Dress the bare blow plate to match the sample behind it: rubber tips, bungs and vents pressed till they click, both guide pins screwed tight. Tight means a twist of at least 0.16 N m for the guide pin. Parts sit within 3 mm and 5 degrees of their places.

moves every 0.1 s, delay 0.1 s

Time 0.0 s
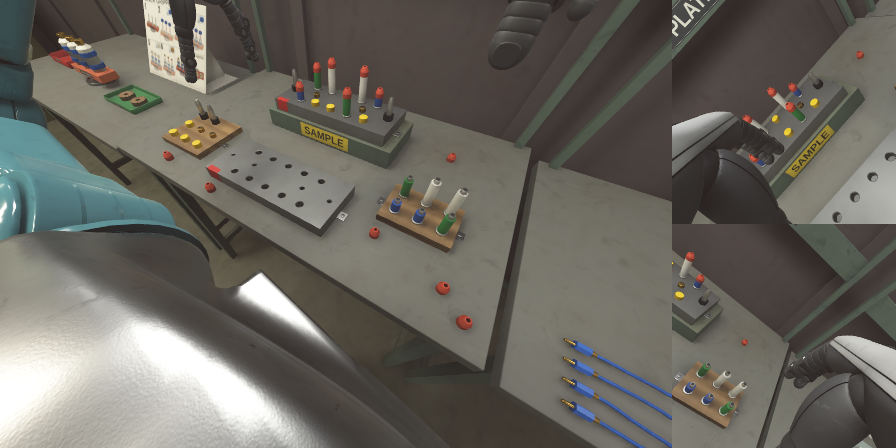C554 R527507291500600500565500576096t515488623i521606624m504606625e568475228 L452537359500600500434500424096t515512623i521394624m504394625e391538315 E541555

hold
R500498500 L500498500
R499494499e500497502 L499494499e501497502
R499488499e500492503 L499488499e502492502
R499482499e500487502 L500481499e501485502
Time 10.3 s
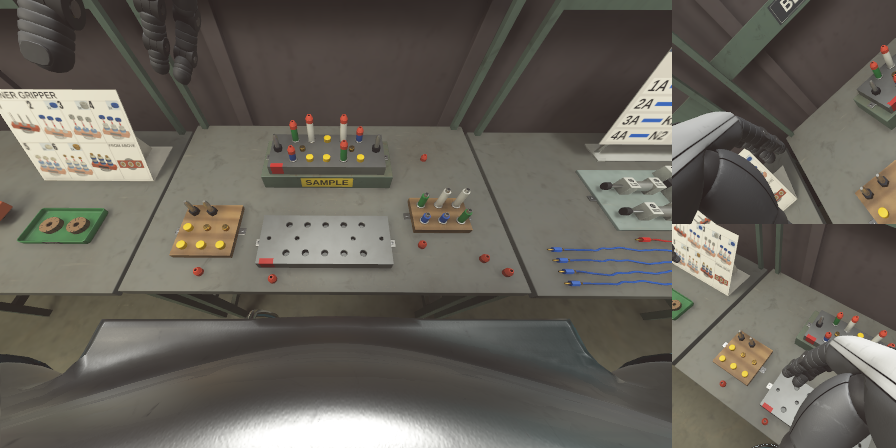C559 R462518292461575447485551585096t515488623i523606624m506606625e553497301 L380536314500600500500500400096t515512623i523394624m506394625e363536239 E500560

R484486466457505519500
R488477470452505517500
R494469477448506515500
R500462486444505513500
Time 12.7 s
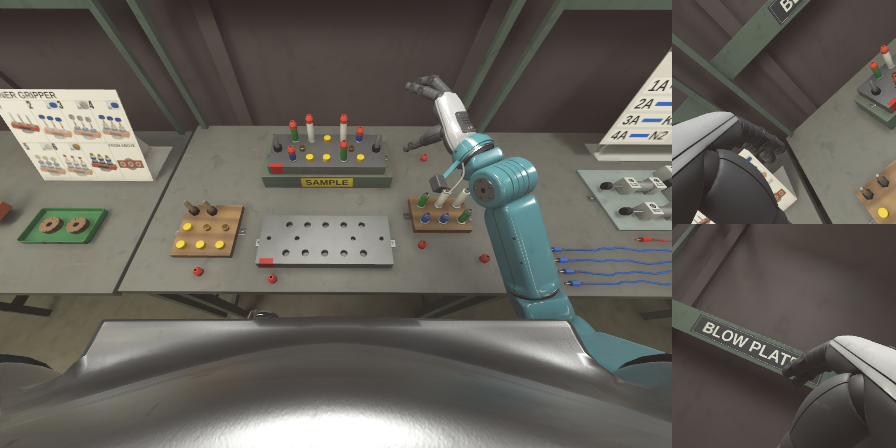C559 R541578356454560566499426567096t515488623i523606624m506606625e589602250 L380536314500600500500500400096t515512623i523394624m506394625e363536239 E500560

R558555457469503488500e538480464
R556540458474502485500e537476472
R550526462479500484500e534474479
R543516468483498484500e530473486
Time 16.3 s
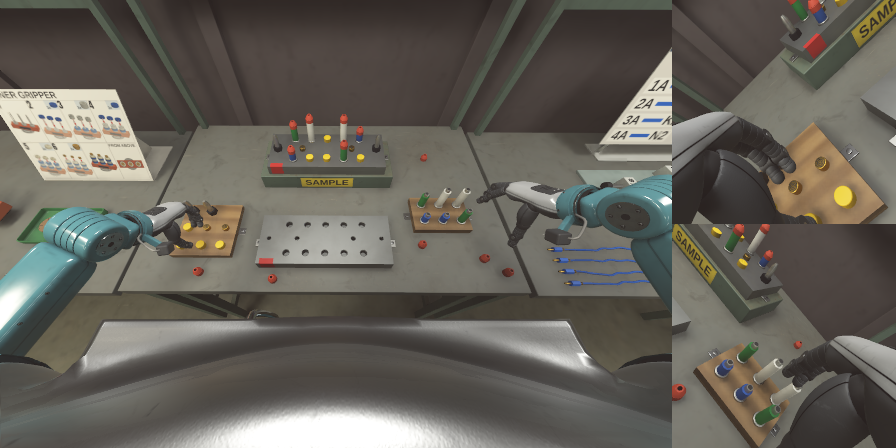C559 R591608316500600500480500598096t515488623i523606624m506606625e621576227 L409627316500600500499500400043t515482624i524424625m507424625e380581225 E500560

L511537501
L507526500
L504513500
L501504500
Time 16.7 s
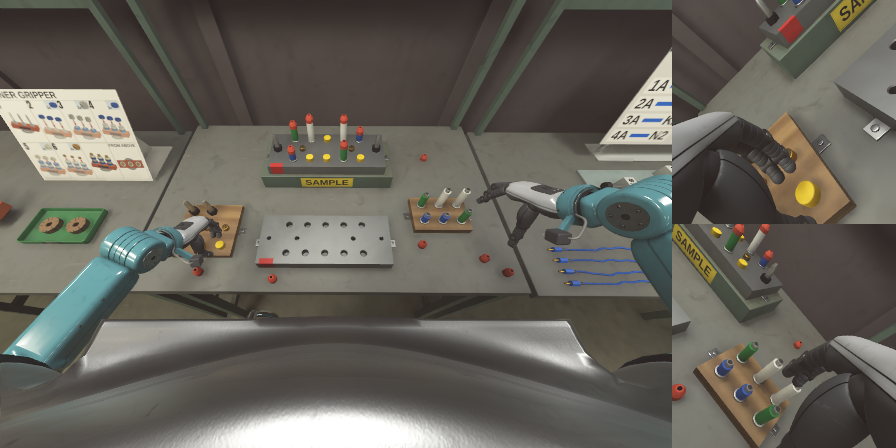C559 R591608316500600500480500598096t515488623i523606624m506606625e621576227 L413642317500600500499500400043t515482624i524424625m507424625e387589224 E500560

hold
hold
L501508503t500494500i500505500m500506500
L502515505t500488500i500511500m500511500
L501514504t500488500i500511500m500512500
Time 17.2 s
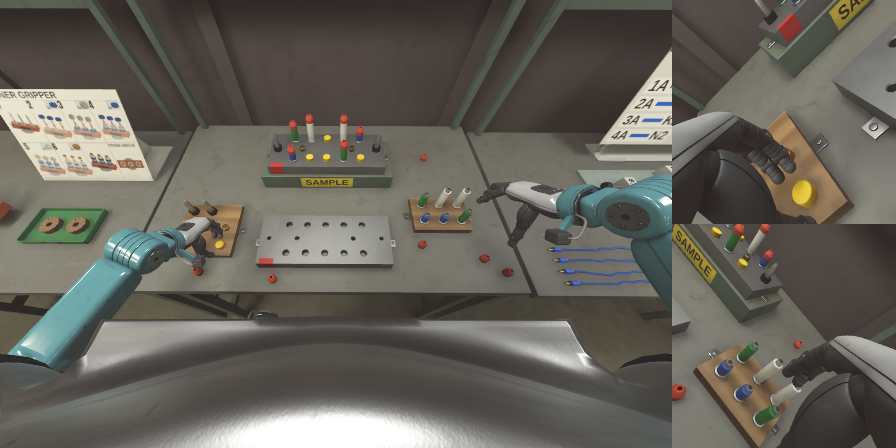C559 R591608316500600500480500598096t515488623i523606624m506606625e621576227 L414643317500600500499500400041t515481624i524425625m507426625e388590225 E500560

L500509502t500495500i500505500m500501500
L500505500t500495499i500502499m500503499
Lt501489496i499505498m500506498
Lt501482494i499509498m499509498
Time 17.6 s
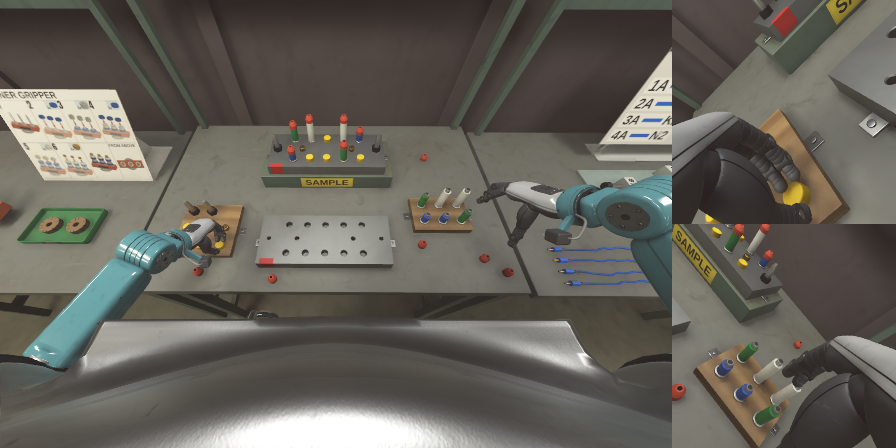C559 R591608316500600500480500598096t515488623i523606624m506606625e621576227 L414647319500600501499501400020t516470624i524435625m507436624e390591226 E500560

Lt501485495i499508498m499508498
Lt501493498i499505499m500504499
L499502498
Lt500499500i499504499
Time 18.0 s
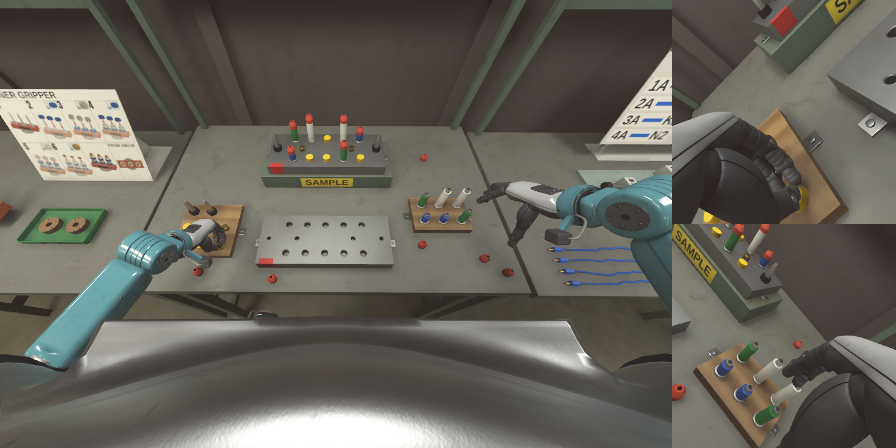C559 R591608316500600500480500598096t515488623i523606624m506606625e621576227 L414647319500600500499500400000t517454619i523440624m506445622e390591226 E500560

hold
L499500498
L499496498t500501500
L500487498t500502500i500502499m500499500
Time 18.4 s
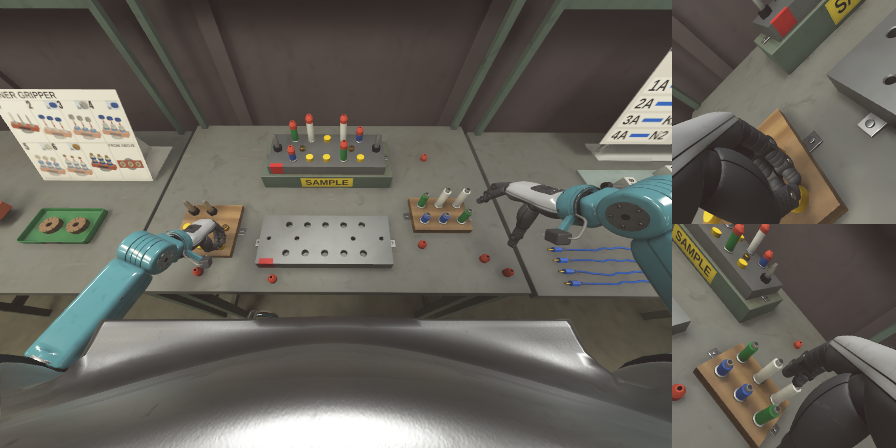C559 R591608316500600500480500598096t515488623i523606624m506606625e621576227 L414647318500600500499500400000t517453619i523441624m506445622e390591226 E500560

L505478499500502500500t498513505i501497502m500495503
L522476499500505500500i501497502
L539479498500508500500t499510504
L551485497500509500500
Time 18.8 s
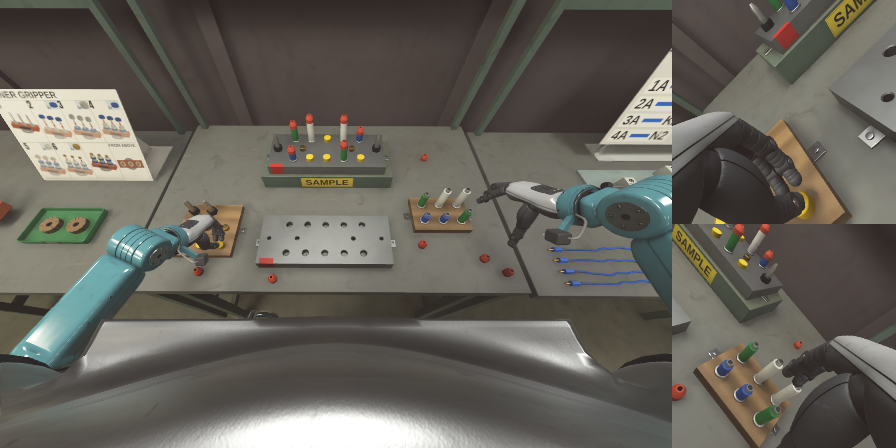C559 R591608316500600500480500598096t515488623i523606624m506606625e621576227 L418639318500600500496500400008t515463623i523440625m506441624e388590226 E500560

L554490497500510500500
L555494497500510500500
L555496497500510500500
L555498497500510499500
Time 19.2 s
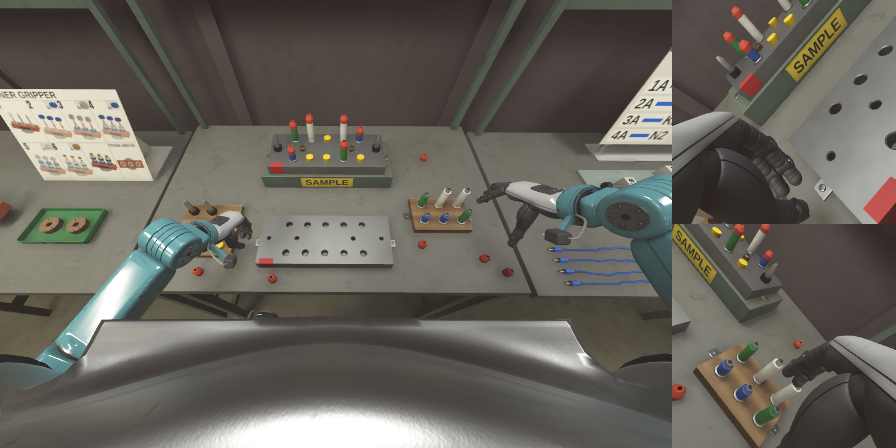C559 R591608316500600500480500598096t515488623i523606624m506606625e621576227 L440635316500600500482500402012t515467624i524440625m506440625e396596232 E500560

L555498496500510499500
L555498496500510500500
L555498497500510500500
L555499497500510500500
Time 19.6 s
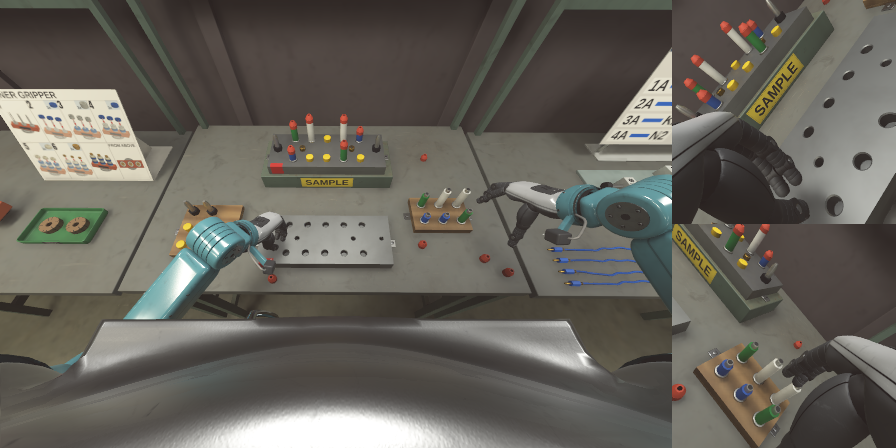C559 R591608316500600500480500598096t515488623i523606624m506606625e621576227 L463634315500600500468500405012t515467624i524440625m506440625e408603239 E500560

L555499496500510499500
L555498496500510499500
L555498496500511500500e533503520
L555499497500510500500e526499527
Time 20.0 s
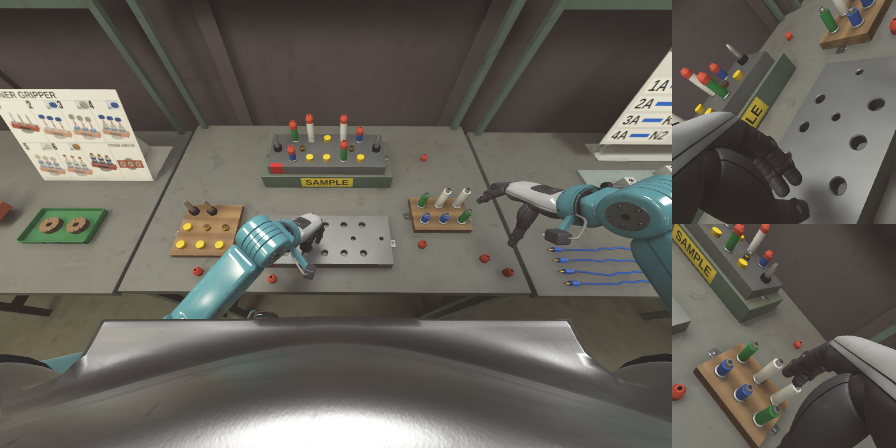C559 R591608316500600500480500598096t515488623i523606624m506606625e621576227 L486633313500600500454500411013t515467624i524440625m506440625e423607246 E500560

L554501497500510499500e527497526
L552504497500510499500e531498519
L549506496500509499500e532498513
L537508497500507500500
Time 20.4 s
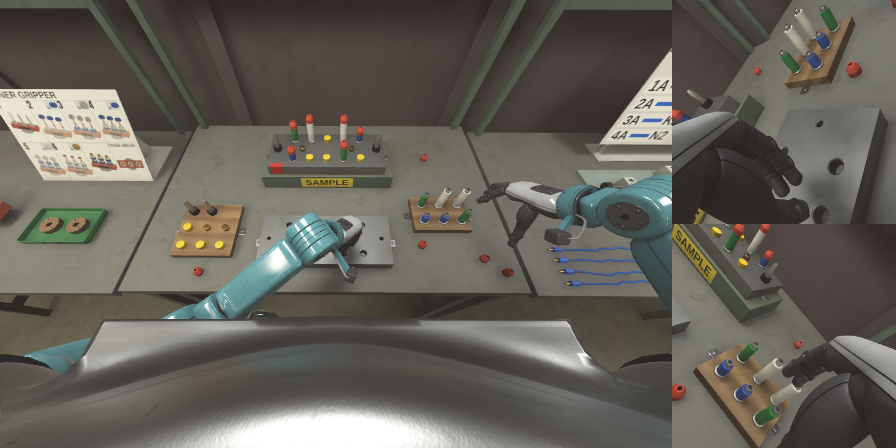C559 R591608316500600500480500598096t515488623i523606624m506606625e621576227 L509634312500600500442500419013t515467624i524440625m506440625e436607256 E500560

L523510498500505500500
L511507499500503499500
hold
hold
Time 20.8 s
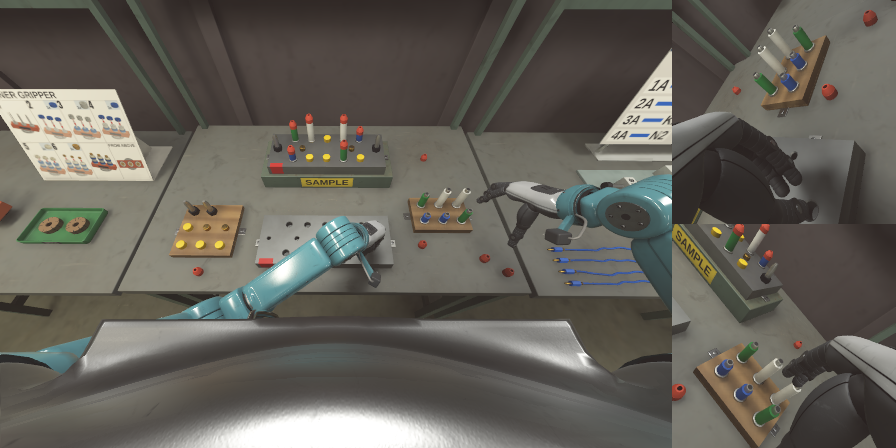C559 R591608316500600500480500598096t515488623i523606624m506606625e621576227 L521637311499600500435500424013t515467624i524440625m506440625e443606258 E500560

hold
L491501501500498500500t500503500i500497500m500497500
L480501502500497500500t500508500i500491500m500491500
L466502503500496500500t500513500i500486500m500486500
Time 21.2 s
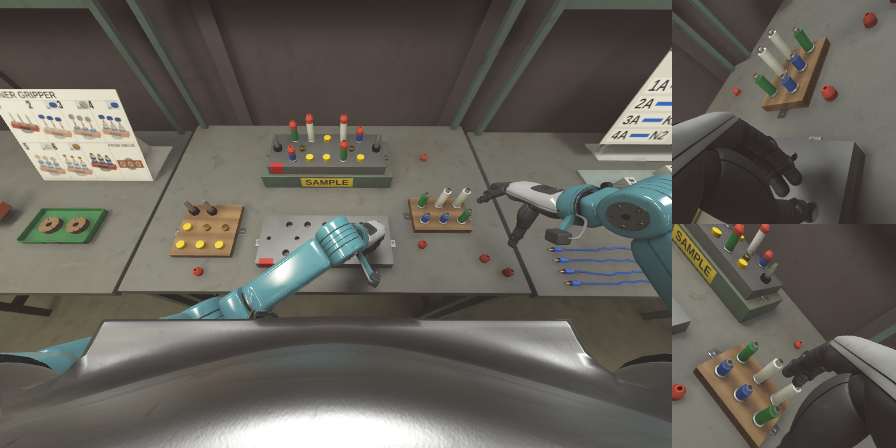C559 R591608316500600500480500598096t515488623i523606624m506606625e621576227 L519637311500600500436500423014t515468624i524439625m506439625e442606258 E500560

L456502504500494500500t500512500i500488500m500488500
L450503504500493500500
L448503504499493500500
L447502505499493500500
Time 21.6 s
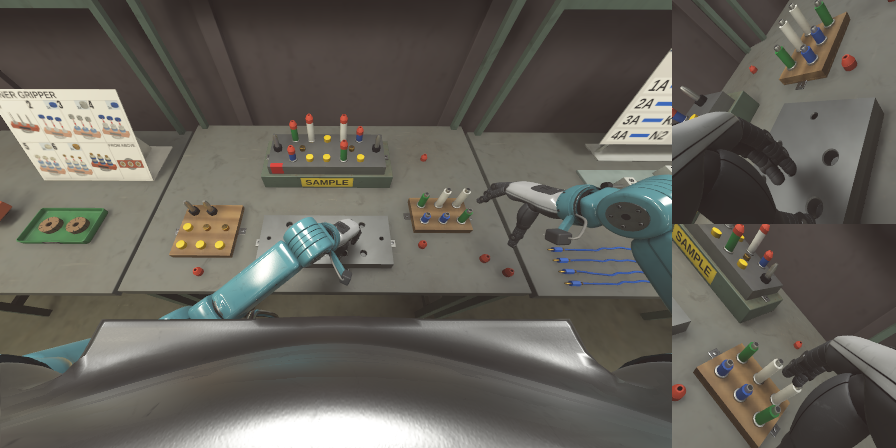C559 R591608316500600500480500598096t515488623i523606624m506606625e621576227 L502638313500600500442501418041t515481624i524425625m506425625e429607254 E500560

L447502505500492501500
L447503504500492501500
L448503504500493500500
L447503505500493500500
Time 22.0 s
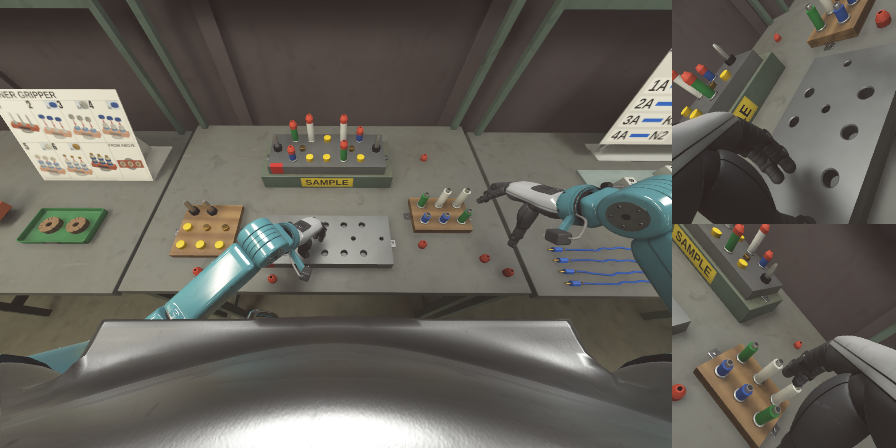C559 R591608316500600500480500598096t515488623i523606624m506606625e621576227 L480639314500600500452500412043t515482624i524424625m506424625e413604247 E500560

L447502505500493500500
L447502504500493501500
L447503504500492501500e466479488
L447503504500492500500e468477488
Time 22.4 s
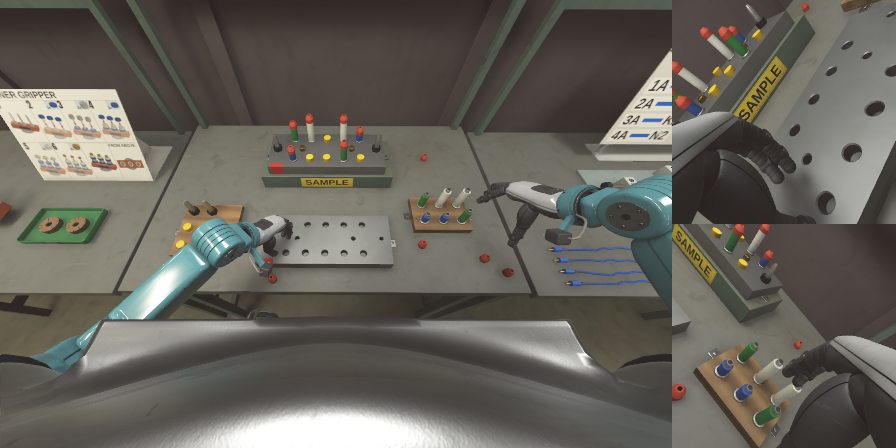C559 R591608316500600500480500598096t515488623i523606624m506606625e621576227 L458640316500600500461500408043t515482624i524424625m506424625e398598241 E500560

L447503505500493500500
L447503504500493500500
L448503504500493500500
L449504504500493500500
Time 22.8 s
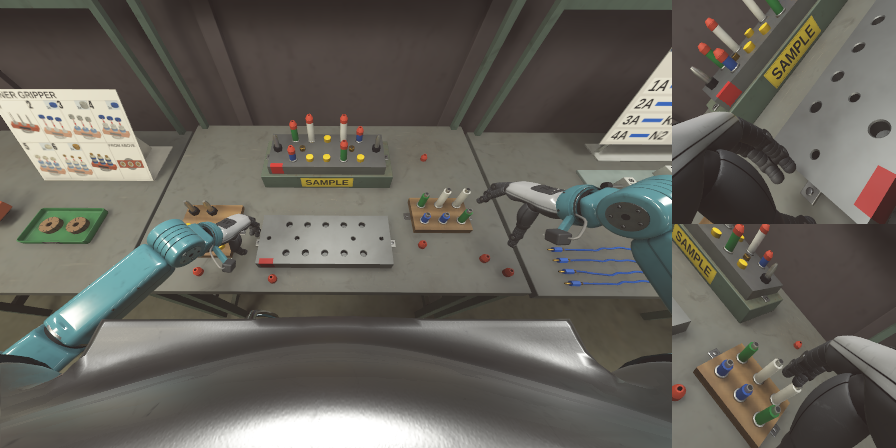C559 R591608316500600500480500598096t515488623i523606624m506606625e621576227 L435641318500600500471500404043t515482624i524424625m506424625e385588236 E500560

L452505504500493501500
L463506503500494501500
L475505502500496500500
L488504501
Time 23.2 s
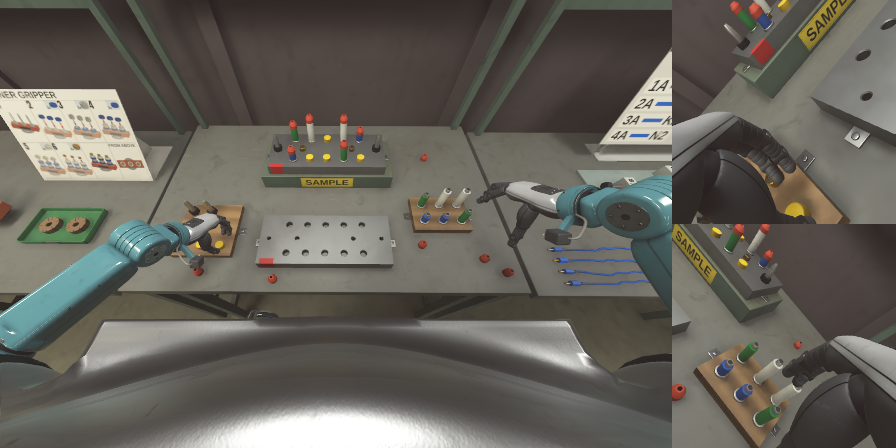C559 R591608316500600500480500598096t515488623i523606624m506606625e621576227 L416643320500600500480500402043t515482624i524424625m506424625e378580233 E500560

L496501501
hold
hold
L500506500t500496500i500502500m500502500
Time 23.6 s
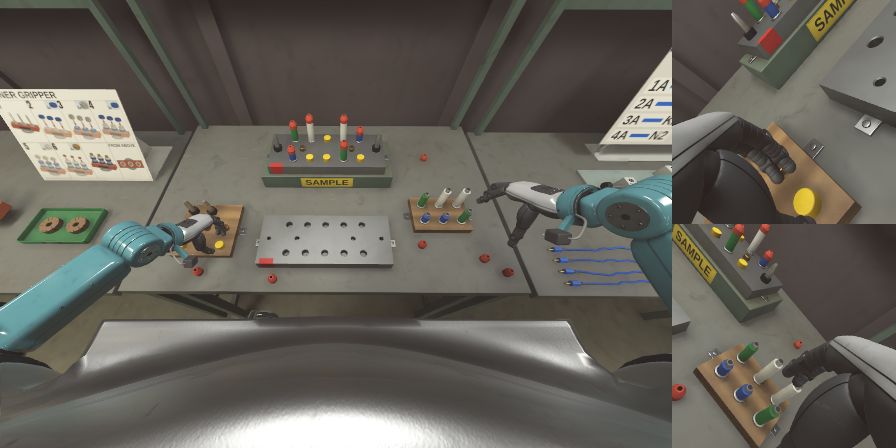C559 R591608316500600500480500598096t515488623i523606624m506606625e621576227 L413644320500600500482500402043t515482624i524424625m506424625e377579233 E500560

L499512500t500491500i500508500m500508500
L500513500t500488500i500511500m500511500
L500510500t500489500i500512500m500511500
Lt500498500i500501500m500501500
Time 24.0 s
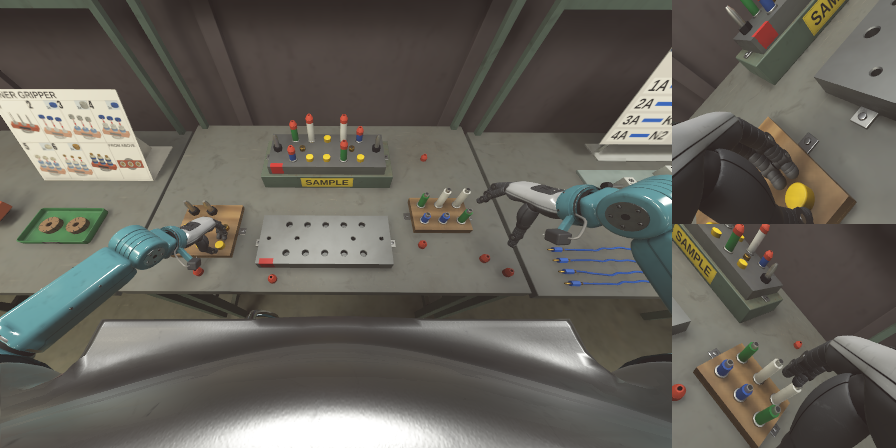C559 R591608316500600500480500598096t515488623i523606624m506606625e621576227 L413648320500600500482500402024t515472624i524433625m506433625e379580233 E500560

L500502500t501492498i500503499m500503499
Lt502484495i499506498m500506498
Lt502481493i499509497m500509496
Lt501483494i499509497
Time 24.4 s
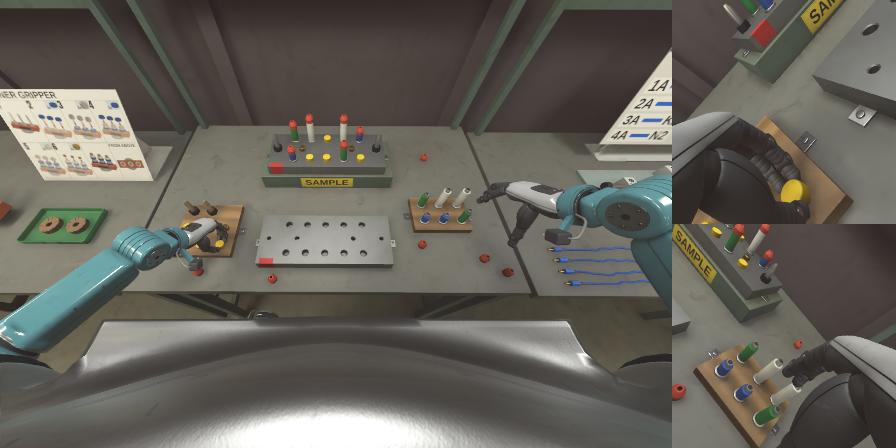C559 R591608316500600500480500598096t515488623i523606624m506606625e621576227 L413649320500600500482500402017t516468624i524436625m506436625e379581233 E500560

Lt501483494i498510497m499509496
Lm499509497
hold
L499498500
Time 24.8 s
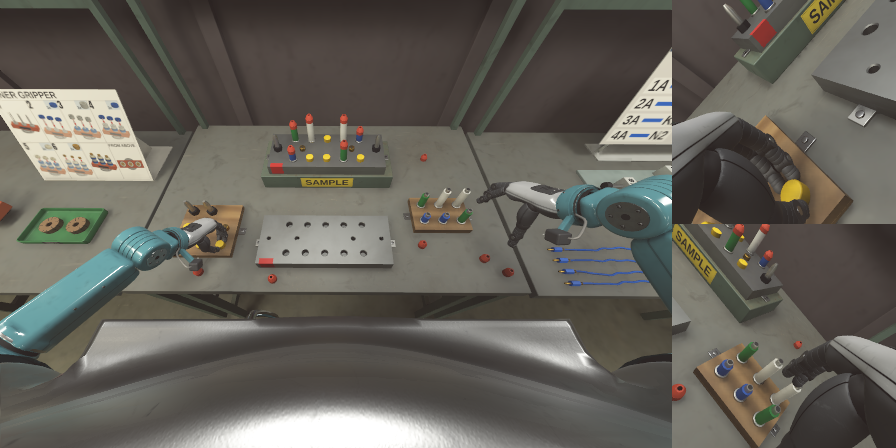C559 R591608316500600500480500598096t515488623i523606624m506606625e621576227 L413649320500600500482500402017t515468624i523436625m506436624e379581233 E500560

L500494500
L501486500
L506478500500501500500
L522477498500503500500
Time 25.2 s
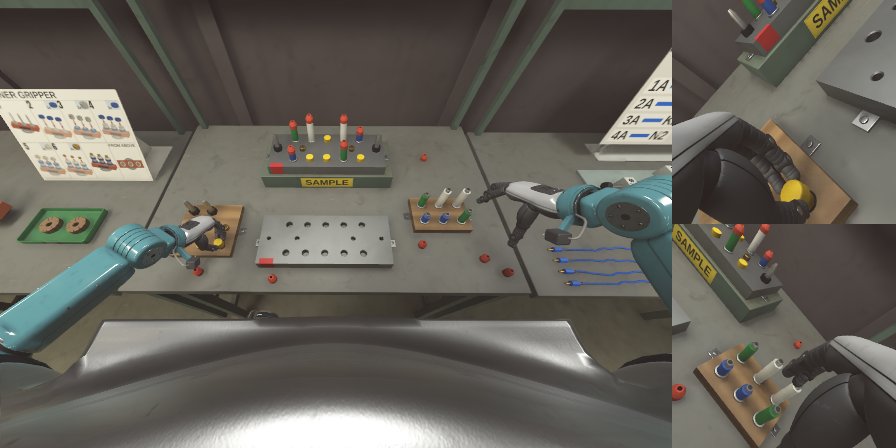C559 R591608316500600500480500598096t515488623i523606624m506606625e621576227 L413645320500600500482500402017t515468624i523436625m506436624e378580233 E500560

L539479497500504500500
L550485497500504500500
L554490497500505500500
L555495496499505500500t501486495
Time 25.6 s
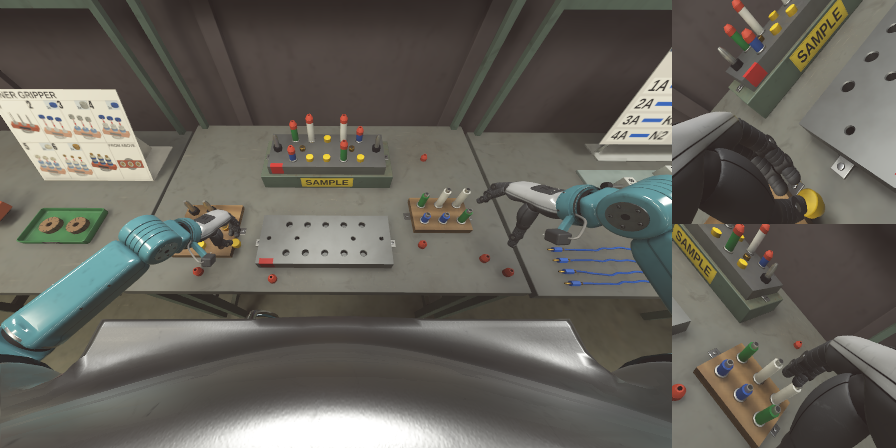C559 R591608316500600500480500598096t515488623i523606624m506606625e621576227 L430637319500600500476500403000t516457620i522442623m506442622e381583235 E500560

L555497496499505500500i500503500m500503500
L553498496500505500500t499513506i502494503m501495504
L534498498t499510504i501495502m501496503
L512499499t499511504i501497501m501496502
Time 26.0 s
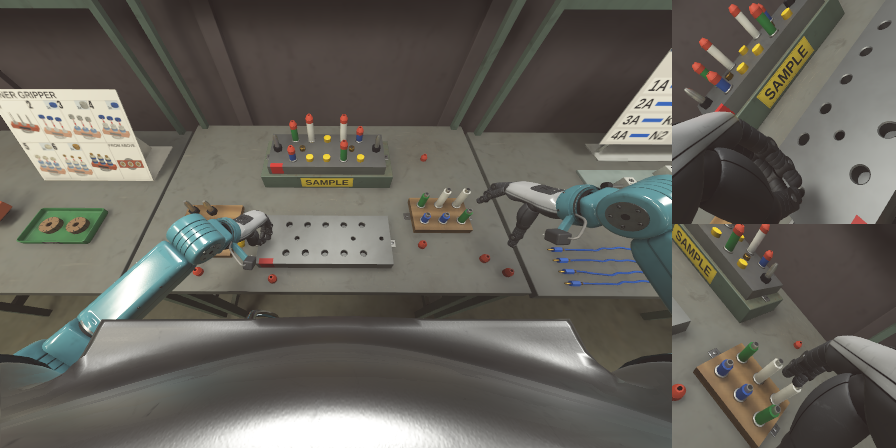C559 R591608316500600500480500598096t515488623i523606624m506606625e621576227 L452636317500600500469500405003t516459622i523441625m506442624e393595241 E500560

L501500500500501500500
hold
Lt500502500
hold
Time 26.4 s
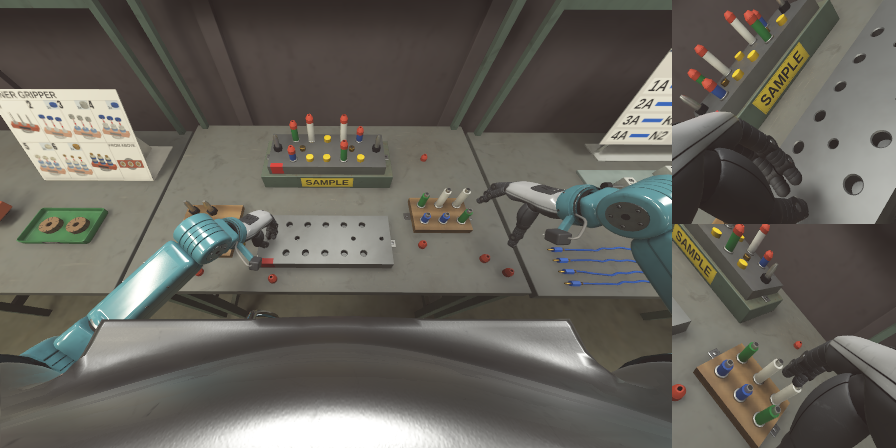C559 R591608316500600500480500598096t515488623i523606624m506606625e621576227 L453636317500600500468500405012t515466624i524439625m507440625e396596242 E500560

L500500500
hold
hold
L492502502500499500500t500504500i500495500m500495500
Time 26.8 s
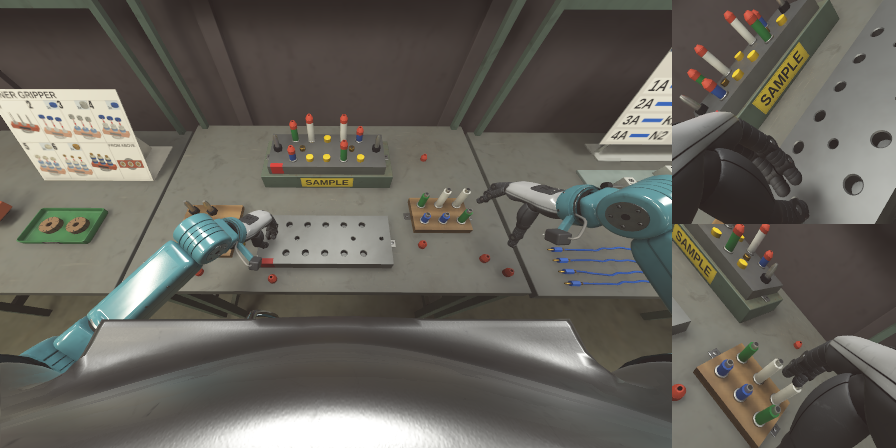C559 R591608316500600500480500598096t515488623i523606624m506606625e621576227 L453636317500600500468500405013t515467624i524439625m507440625e396596242 E500560

L482505504500497500500t500510500i500490500m500489500
L469509507500496499500t500514500i500486500m500485500
L460512509500494500500
L456514511500494500500
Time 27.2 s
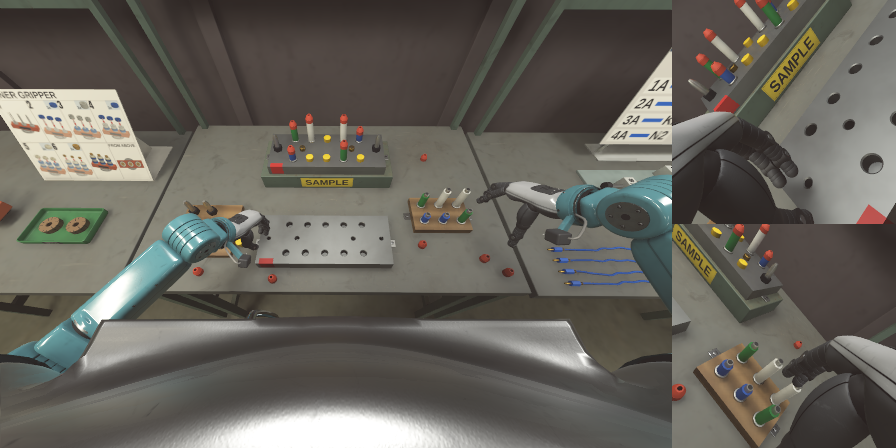C559 R591608316500600500480500598096t515488623i523606624m506606625e621576227 L444638320500600500473500404036t515478624i524428625m507427625e392594240 E500560

L458514510500494500500
L467513508500495500500
L479512504500496500500
L489507502
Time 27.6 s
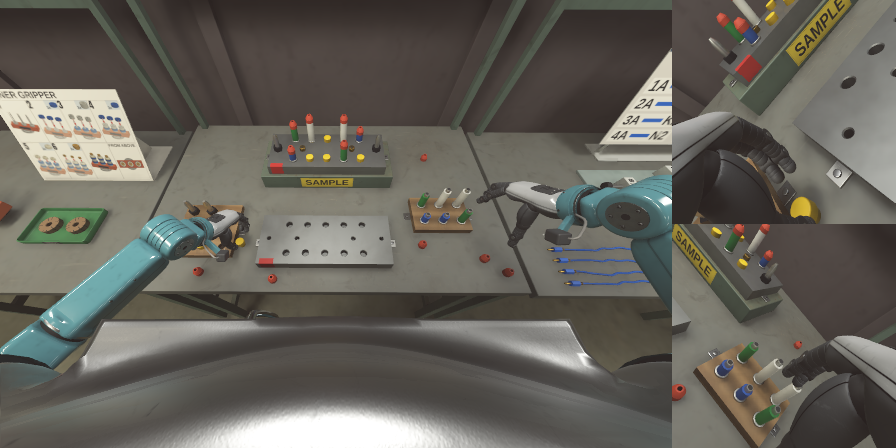C559 R591608316500600500480500598096t515488623i523606624m506606625e621576227 L428644323500600500480500402043t515482624i524425625m507424625e386589238 E500560

hold
hold
hold
L501507500t500494500i500505500m500505500
L501513500501500500500t500489500i500510500m500511500
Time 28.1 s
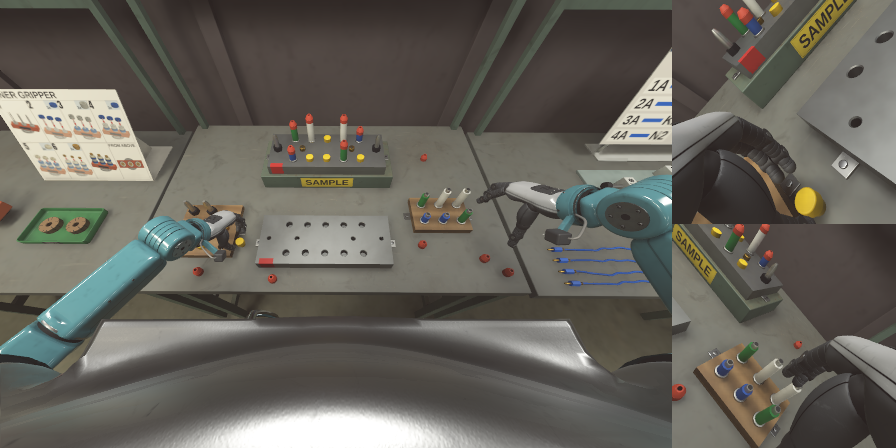C559 R591608316500600500480500598096t515488623i523606624m506606625e621576227 L426645324500600500482500402043t515482624i524425625m507424625e386588237 E500560

L501513500t500488500i500511500m500512500
L501510500t500493500
Lt501496499i500502500m499502499
Lt501489497i499504499m499504498
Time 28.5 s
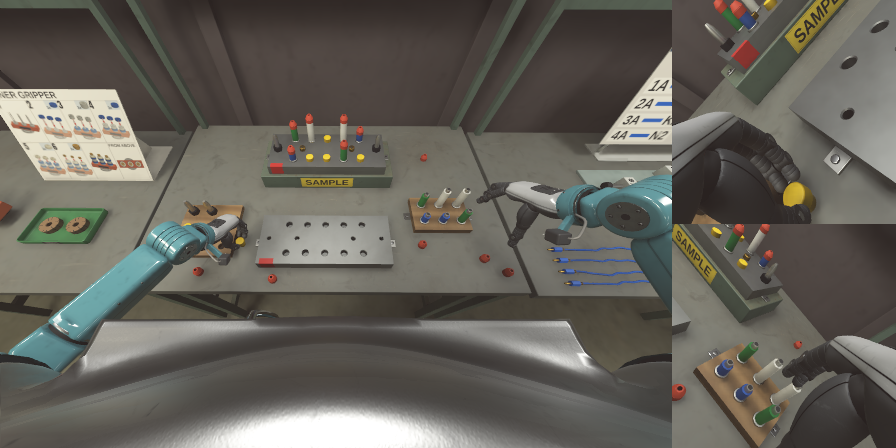C559 R591608316500600500480500598096t515488623i523606624m506606625e621576227 L427650324500600500482500402020t515471624i524436625m507435625e388590237 E500560

Lt502482494i499507498m499508497
Li499508497
Lt501484495i499510497m500510497
Lt501484495
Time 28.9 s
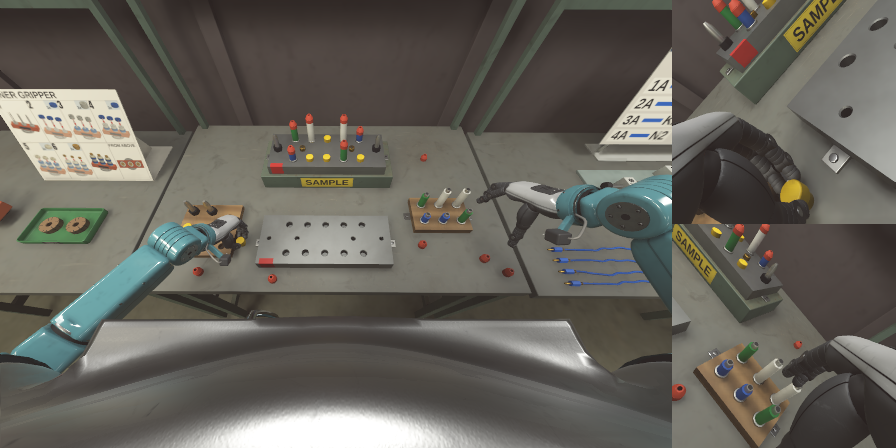C559 R591608316500600500480500598096t515488623i523606624m506606625e621576227 L427651324500600500481501402017t516468623i524436625m506436625e388590237 E500560

hold
hold
hold
L500498500
L500495500
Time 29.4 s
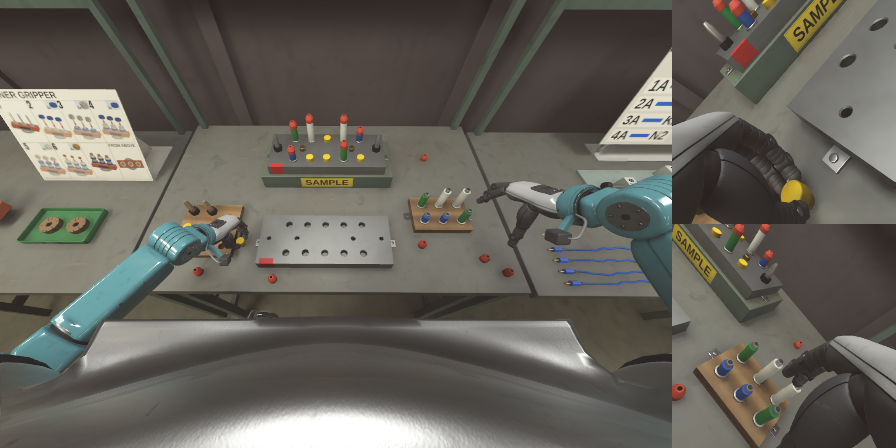C559 R591608316500600500480500598096t515488623i523606624m506606625e621576227 L427650324500600501482501402016t515468624i524437625m506436625e388590237 E500560

L500486500
L503477499499501500500
L517471498499503500500
L532471496500504500500
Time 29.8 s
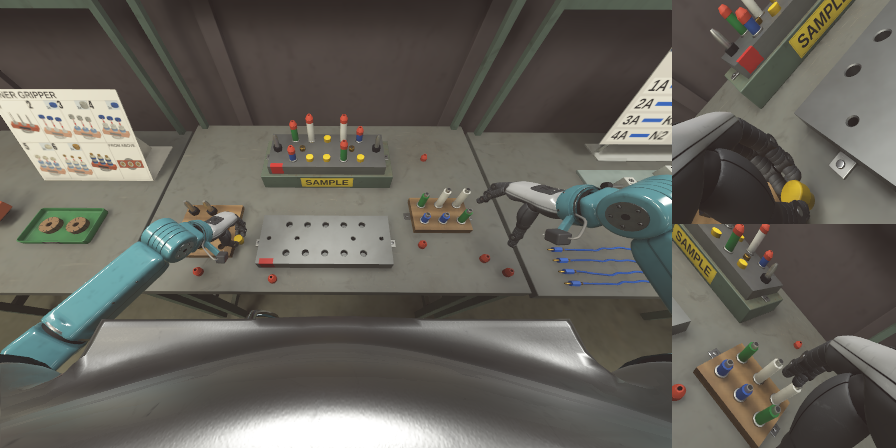C559 R591608316500600500480500598096t515488623i523606624m506606625e621576227 L427645324500600500481500402016t515468624i524437625m506436625e386589237 E500560

L544478495500505500500
L551486494500506500500
L554493494500506500500
L554497494500506500500
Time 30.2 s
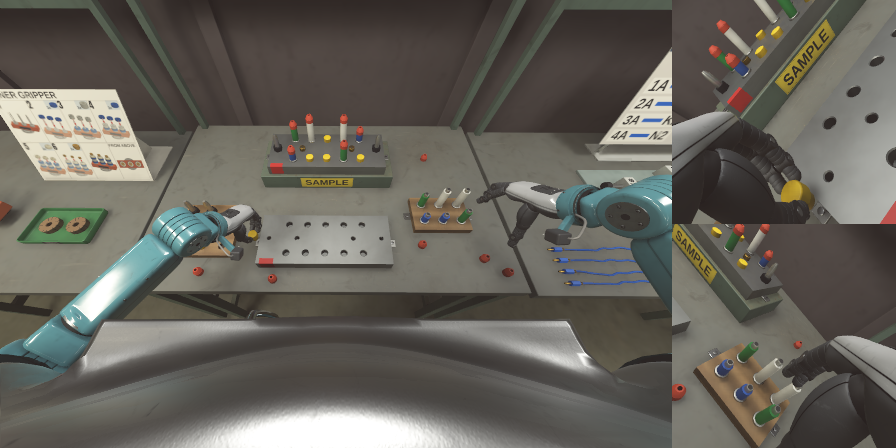C559 R591608316500600500480500598096t515488623i523606624m506606625e621576227 L444636322500600500474500403016t515468624i524437625m506436625e392593242 E500560

L554500494500506500500
L554501493500506500500
L554502493500505500500
L554502494500505500500
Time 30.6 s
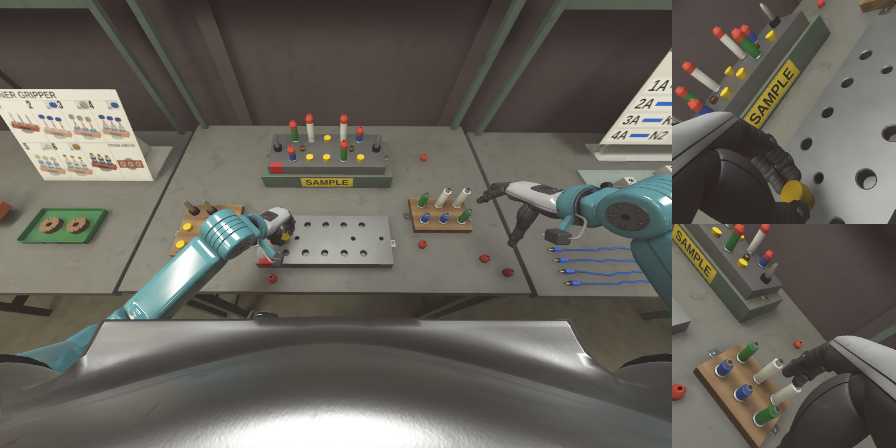C559 R591608316500600500480500598096t515488623i523606624m506606625e621576227 L467635319500600500466500406016t515468624i524437625m506436625e406601247 E500560

L555502494501506500500t500483494
L555503493500506500500
L554503493500506499500
L553503494500506499500e537503511
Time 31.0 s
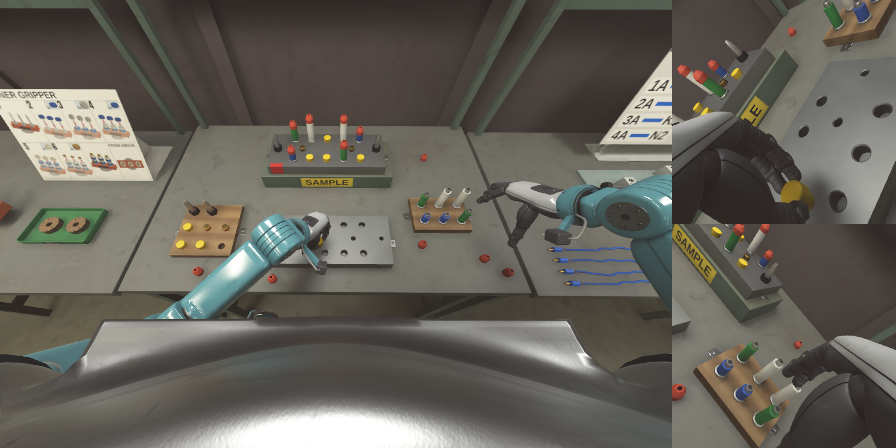C559 R591608316500600500480500598096t515488623i523606624m506606625e621576227 L490636316499600501459500409016t515468623i524437625m506436625e423606252 E500560

L552503494501506500500e536501511
L549504494501505500500e535499509
L538505495500504499500
L526506497
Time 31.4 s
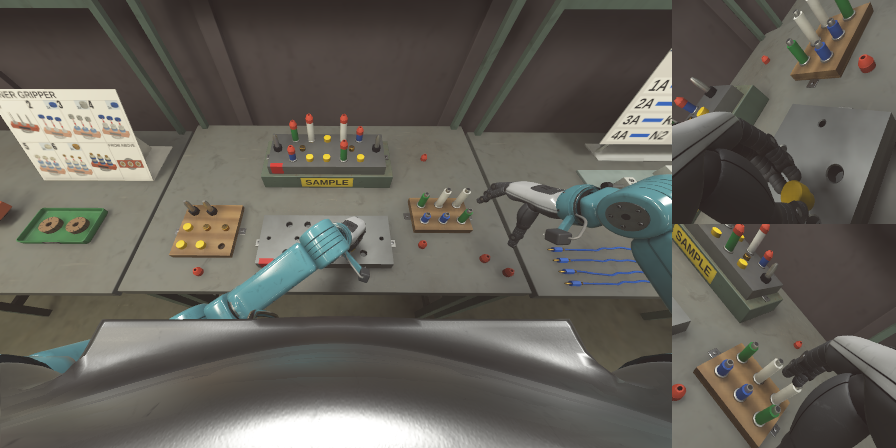C559 R591608316500600500480500598096t515488623i523606624m506606625e621576227 L512638313499600501451501413016t514468623i524437625m506436625e439607256 E500560

L513504498
L504501499500501500500
L500500500
hold
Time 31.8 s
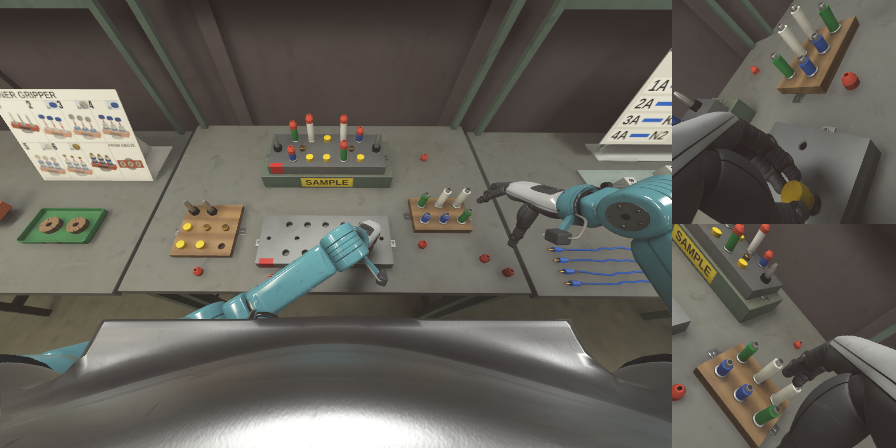C559 R591608316500600500480500598096t515488623i523606624m506606625e621576227 L519639312500600501449501414016t514468623i524437625m506436625e444607257 E500560

hold
L499503500t502475490i497513496m499514494
L499507500t503471488i497514495m499516493
L499509500t503470487i497516494m499517492
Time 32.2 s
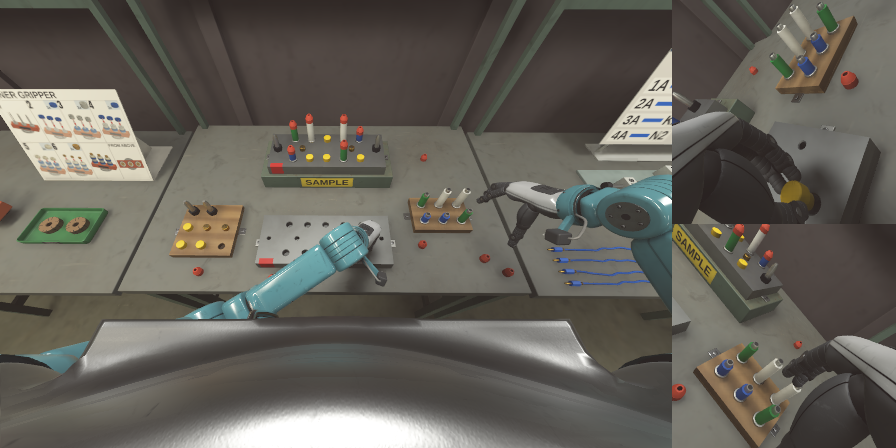C559 R591608316500600500480500598096t515488623i523606624m506606625e621576227 L519640312500600501449500414016t514468623i524438625m506437625e444607257 E500560

L500509500
L500510500t504470487
L500512500
L499514500
